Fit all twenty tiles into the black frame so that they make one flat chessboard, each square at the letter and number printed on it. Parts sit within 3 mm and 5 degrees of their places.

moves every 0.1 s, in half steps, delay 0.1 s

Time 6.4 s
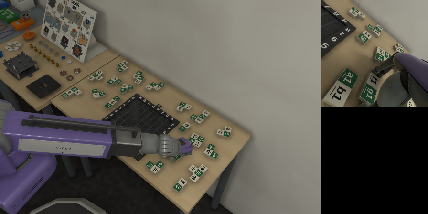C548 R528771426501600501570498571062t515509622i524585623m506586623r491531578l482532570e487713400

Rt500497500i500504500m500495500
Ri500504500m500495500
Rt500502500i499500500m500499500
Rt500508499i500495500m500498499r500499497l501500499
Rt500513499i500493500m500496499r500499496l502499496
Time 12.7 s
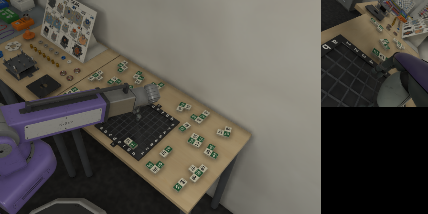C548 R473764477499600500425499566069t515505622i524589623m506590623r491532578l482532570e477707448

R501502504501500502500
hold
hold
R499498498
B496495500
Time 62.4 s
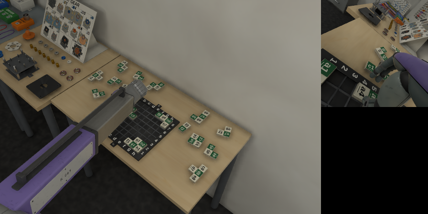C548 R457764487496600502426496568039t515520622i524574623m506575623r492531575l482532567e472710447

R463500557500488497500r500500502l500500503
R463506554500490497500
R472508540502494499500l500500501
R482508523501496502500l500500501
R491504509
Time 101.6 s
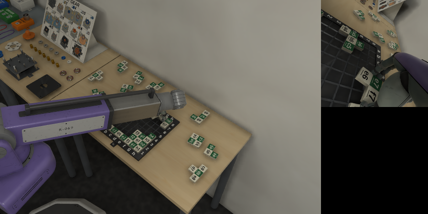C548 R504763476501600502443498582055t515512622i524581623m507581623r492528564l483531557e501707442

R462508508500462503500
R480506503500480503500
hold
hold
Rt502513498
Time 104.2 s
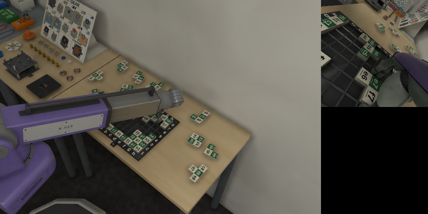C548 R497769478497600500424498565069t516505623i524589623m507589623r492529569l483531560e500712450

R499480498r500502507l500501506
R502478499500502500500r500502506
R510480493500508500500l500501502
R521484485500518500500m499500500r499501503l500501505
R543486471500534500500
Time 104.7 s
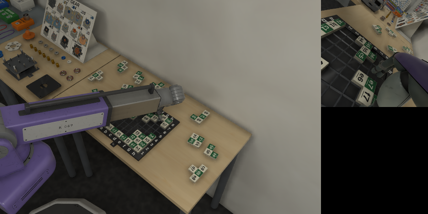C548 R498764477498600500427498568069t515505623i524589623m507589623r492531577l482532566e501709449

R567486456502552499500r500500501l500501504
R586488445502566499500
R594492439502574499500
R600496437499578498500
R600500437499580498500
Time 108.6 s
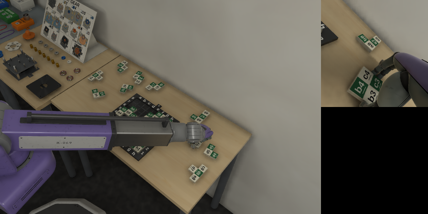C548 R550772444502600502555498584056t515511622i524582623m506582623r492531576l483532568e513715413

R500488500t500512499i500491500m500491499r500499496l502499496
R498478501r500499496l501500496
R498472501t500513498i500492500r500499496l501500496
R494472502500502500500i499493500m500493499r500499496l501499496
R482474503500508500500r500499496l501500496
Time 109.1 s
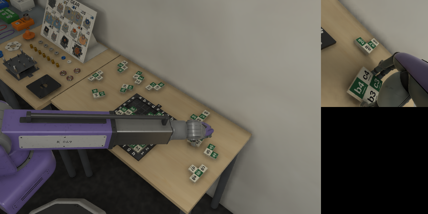C548 R550767445502600502555498584055t515511622i524581623m506581623r492530572l483531562e513712413

R458478511500522500500r500499496
R431482521500538500500r500499496l500500498
R407484529500550500500r500500496l500500498
R390486533500560500500
R381490537498566501500r500500497
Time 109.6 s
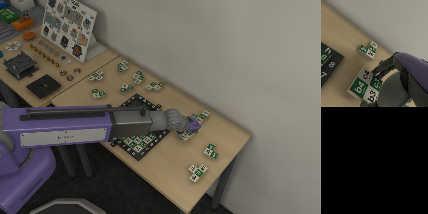C548 R534763450502600501578498563055t515511622i524581623m506581623r492528567l484531557e494707419

R382492542498568501500
R381494547500570500500r500500497
R386496554500572500500
R389498552500570500500
R388500547498570501500
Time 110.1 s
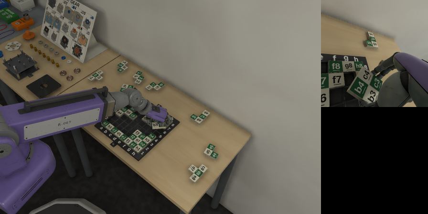C548 R503761462502600500600498504055t515511622i524581623m506581623r492528565l483531556e458704439

R383504536498566501500
R378506527498564501500
R385508519498558501500
R399512517498552504500
R422512515498542504500
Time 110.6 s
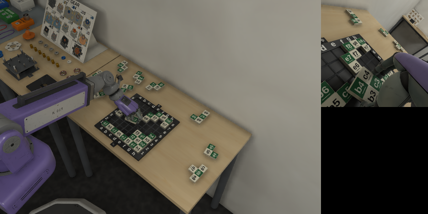C548 R472762470504600499586497450055t515511622i524581623m506581623r492528565l483531556e434705459

R449512512498528504500
R473508507498516504500
R490504503
hold
hold
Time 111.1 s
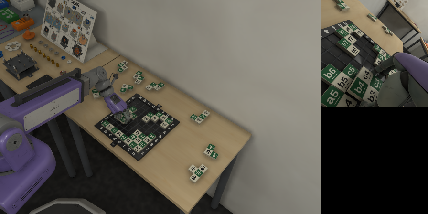C548 R463765472502600498576497435055t515511622i524581623m506581623r492528565l483531556e427707467

R502500499501500502500
hold
hold
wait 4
R501508494501498502500
R501516494503498500500
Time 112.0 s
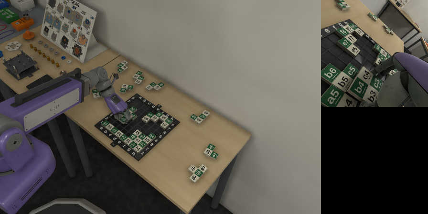C548 R463765472501600498576498435055t515511622i524581623m506581623r492528565l483531556e427707467

R501520494
R500518497
R500514497
R500508497
hold
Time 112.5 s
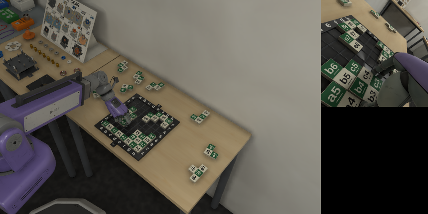C548 R463770471501600499576499435055t515511622i524581623m506581623r492528565l483531556e427711466

R500500500
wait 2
R502500499t500510499i500494500m500494499
R500502500t500503500i500498500m500498500r500500499
Rt500499500i500501500m500501500r500499500l501500500
Rr499500500l500500499
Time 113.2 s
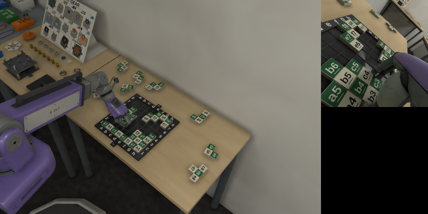C548 R463770471501600499576499435056t515510623i524581623m506581624r492528565l483531556e427712466

Rt500499500i500501500m500501500r500500499l499500500
Ri500501500m500501500l500500501
R500496497t500497500i500503500m500503500l500500501
R500492497t500495500i500506500m500507500r500500503l501499504
R502486499t500496499r499501506l500499506
R500482500t500498499m500504499l500500507
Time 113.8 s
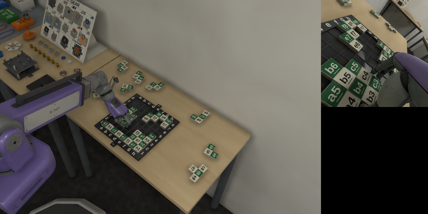C548 R463769471501600499576499435067t515506623i524587623m506587624r492528566l483530558e427711466

R500480500r499502508
R500480500t500501500l499502508
R495482506500502500500r500502505
R484486519500506500500l500501503
R467486539500512500500r500501502l500501502
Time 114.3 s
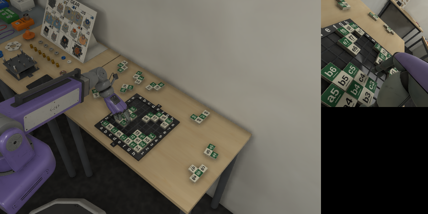C548 R462765473501600499575499434069t515506622i524589623m506590623r491531577l482532568e427707467

R453486557500518500500l500501502
R440488574500524500500
R433492584500528500500
R429496589500528503500l500500501
R429500589500528503500
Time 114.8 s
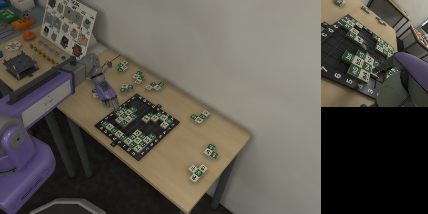C548 R447762490502600499561498421069t515506622i524589623m506590623r491531578l482532570e419706485

R428506588501528502500
R429510586501528502500
R436512579501526502500
R447514566500522503500
R463514544500516503500
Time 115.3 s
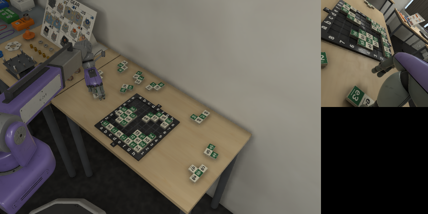C548 R429764513502600498540498408069t515506622i524589623m506590623r491531578l482532570e410708511

R477512527501510502500
R491506511
hold
hold
hold
hold
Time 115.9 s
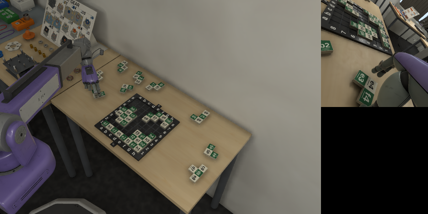C548 R425766518501600498534498406069t515506622i524589623m506590623r491531578l482532570e407710520

R501506494
R501514494
R499518496
R500518497
R500514497
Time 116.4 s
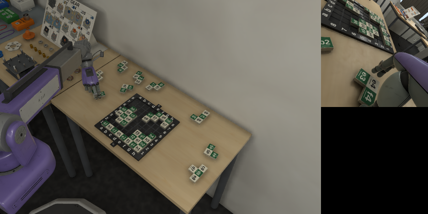C548 R425770517501600498534498406069t515506622i524589623m506590623r491531578l482532570e407714519

R502508499
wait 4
Rt500501500m500498500
Rt500505500i500497500m500495500
Rm500495500
Ri500496500m500495500
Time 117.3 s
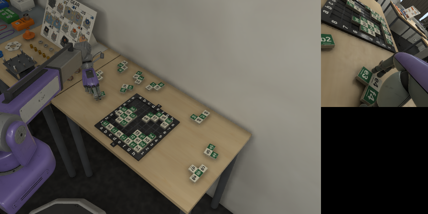C548 R425771518501600498534498406064t515508622i524587623m506587623r491531578l482532570e407715519

Rt500502500i500495500m500495500
Rt500502500i500495500m500495500
Rt500501500i500495500m500500501
Rt500499500i499500500m501500500
Rt500505500i500499500m500498500r500500499l501500500
Rt500510499i499496500m500495499r500499496l501499497
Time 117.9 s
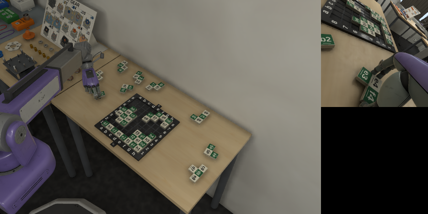C548 R425771518501600498534498406058t515510622i524582623m507583623r491531578l482532570e407715519

Rt501513499i500494500m500493499l502499496
R500492497r500499496
R500482497t501512499i500492500m500492499r500499496l502500496
R500474497r500499496l501499496
R502472496t500513498r500499496l501499496
R505476494500492500500i499494500r500499496l501499496
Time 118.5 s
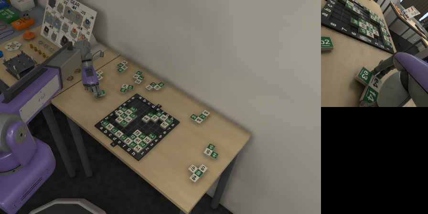C548 R425768517501600498534498406055t515511622i524581623m507581623r492530573l483531564e407712519

R512480489500480500500r500499496l501500497
R522484479500462500500r500499496l500500497
R531486468500446500500r500499496
R539488459500430500500
R544490455500422500500r500500496l500501499
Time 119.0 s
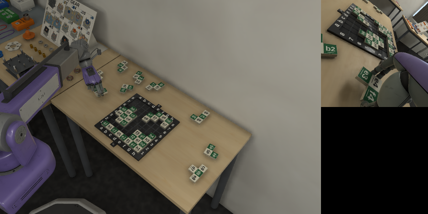C548 R430763513501600498562498422055t515512622i524582623m507582623r492528567l483530558e405707506

R548490457502418499500
R551492465502416499500
R557492476502416499500
R565494490502418499500
R574494506502416499500
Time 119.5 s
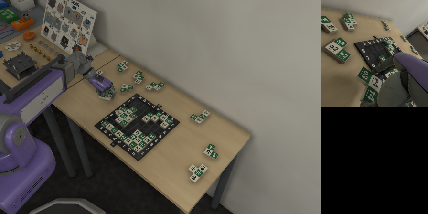C548 R442762505501600499598499478055t515512622i524582623m507582623r492528565l483531557e408705484

R582496514503416498500
R589498514503416498500
R590498504503418500500
R584496486503422500500
R575496467504426499500
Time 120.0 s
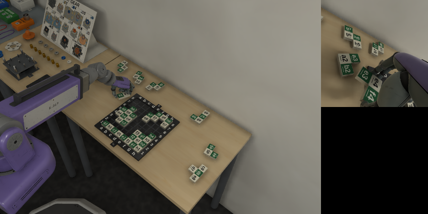C548 R465761507500600499582501558055t515512622i524582623m507582623r492528565l483531557e435704466

R559498449504428499500
R545500433503428498500
R529500417502426499500
R514500403503420500500
R502502397502416503500
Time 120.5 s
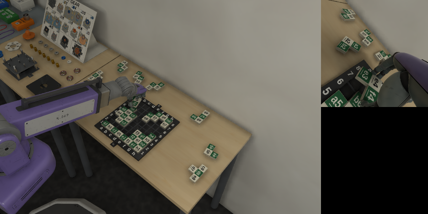C548 R477762493501600501535499594055t515512622i524582623m507582623r492528565l483531557e453704449

R497502401501416502500
R499504411501416502500
R509506424500416503500
R521508437497420502500
R528508450497430502500
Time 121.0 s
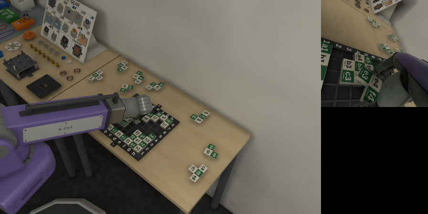C548 R477763469500600503460497592055t515512622i524582623m507582623r492528565l483531557e471706432

R526508464500444503500
R519506479500462503500
R511504487497478502500
R504502495
hold
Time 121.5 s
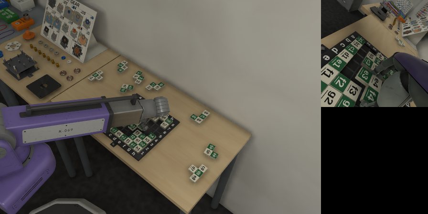C548 R482765461498600502424497565055t515512622i524582623m507582623r492528565l483531557e486708434

hold
R497506500498500497500
R497514500496500495500
R497518500
R500518500
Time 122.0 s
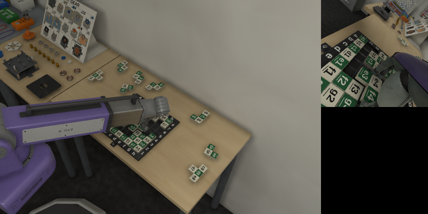C548 R482766461499600500424500565055t515512622i524582623m507582623r492528565l483531557e485709435

R500514500
R500508500
hold
R499500498
hold
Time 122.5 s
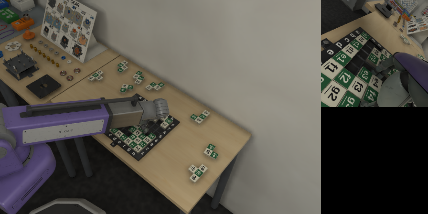C548 R482770461500600499424500565055t515512622i524582623m507582623r492528565l483531557e485712435

hold
Rt500509499i500495500m499494499r500500498
R499502498t500503500i500498500m500498500r500500499
Rt500499500i500501500m500501500r500500501
Rr500500501
Ri500501500m500501500
Rt500499500i500501500m500501500r500500499
R500496500t500497500i500503500m500503500
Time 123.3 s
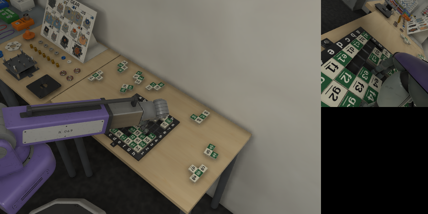C548 R482770461500600499424500565058t515510622i524583623m506583623r492528566l483531557e484712435

R500492500t500494500i500506500m500507500r500500503l500500503
R500486500t500496500m500506500r499501506l500500504
R500482500m500503500l500500509
R499478498r500500505l500500505
R500478497r500501503l500500506
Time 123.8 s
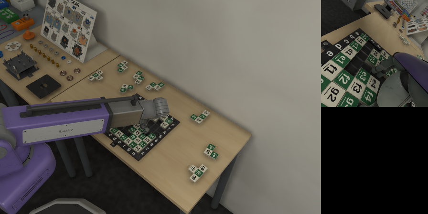C548 R482768461500600499424500565069t515505622i524589623m507590623r491529571l483531562e484710435

R512482493500506500500r500501503l500500504
R529488489500516500500r500501503l500500504
R557488480501530502500r500501503
R584488473501544502500l500501502
R607488464500554500500
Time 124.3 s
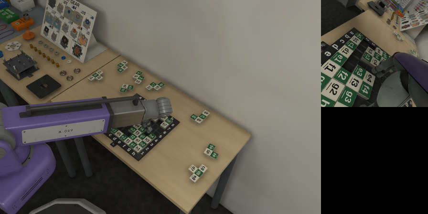C548 R488763458499600500432500574070t515505622i524590623m507589623r492530577l482531568e488707431

R620492457500562500500l500501502
R626494455502566499500
R629498455500566497500l500501502
R629500455500568497500
R626504455500566497500
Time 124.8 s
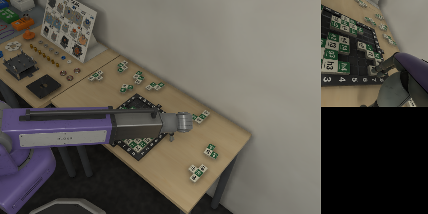C548 R520762448498600501481499598070t515505622i524589623m507589623r492531578l482532570e506706415

R624508456500566497500
R623510457499566496500
R610512461499558496500
R595512468499550496500
R568512478500536497500
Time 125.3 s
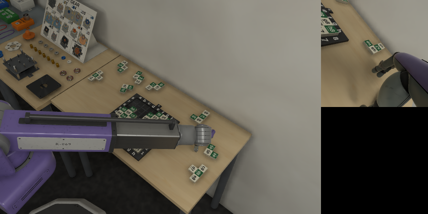C548 R554765436499600502542499591070t515505622i524589623m507589623r492531578l482532570e523709404

R538510487500522497500
R515506494
R503500498499504498500
hold
R498498501499500498500
